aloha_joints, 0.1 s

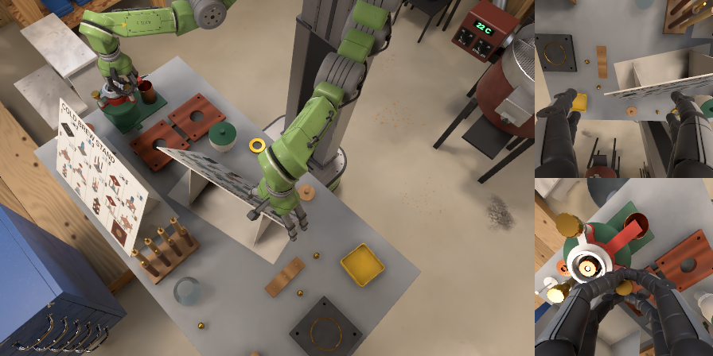R joints 18 4 37 64 131 133 -30, 515 -335 180, 0 0 -100, -80 60 0, 0, tips 19 -2 146, 18 6 146, -18 4 145, -18 -4 145. L joints 18 -10 87 34 122 145 -165, 503 331 313, 0 0 -100, 0 -100 0, 126, tips 18 74 147, 18 -74 147, -18 -74 147, -18 74 147. Torso joints 831. Base. Camera 762 533 1188, -31 -29 -90, -72 70 3
[0.308, -0.168, 1.511, 0.599, 2.136, 2.527, -2.885, 1.00, 0.018, 0.074, 0.147, 0.018, -0.074, 0.147, -0.018, -0.074, 0.147, -0.018, 0.074, 0.147, 0.305, 0.078, 0.641, 1.118, 2.283, 2.326, -0.516, 0.00, 0.019, -0.002, 0.146, 0.018, 0.006, 0.146, -0.018, 0.004, 0.145, -0.018, -0.004, 0.145, 0.831, 0.000, 0.000, 0.000]

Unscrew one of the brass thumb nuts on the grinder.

[0.308, -0.167, 1.510, 0.599, 2.136, 2.526, -2.884, 1.00, 0.018, 0.074, 0.147, 0.018, -0.074, 0.147, -0.018, -0.074, 0.147, -0.018, 0.074, 0.147, 0.304, 0.050, 0.711, 1.058, 2.302, 2.295, -1.014, 0.00, 0.018, 0.033, 0.117, 0.018, -0.042, 0.101, -0.018, -0.041, 0.103, -0.018, 0.042, 0.102, 0.831, 0.000, 0.000, 0.000]
